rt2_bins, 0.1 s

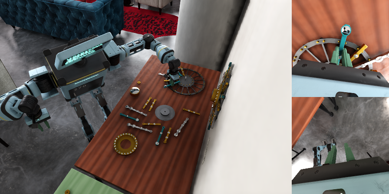R 356 -344 198, 1 0 -100, 0 -100 0, 26. L 359 619 27, 1 0 -100, -99 14 -1, 11. Base. Camera 1177 -197 1120, -56 38 -74, 56 83 0

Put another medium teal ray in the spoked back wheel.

0 128 128 128 128 128 128 195 128 128 126 128 128 128 255 128 128 128
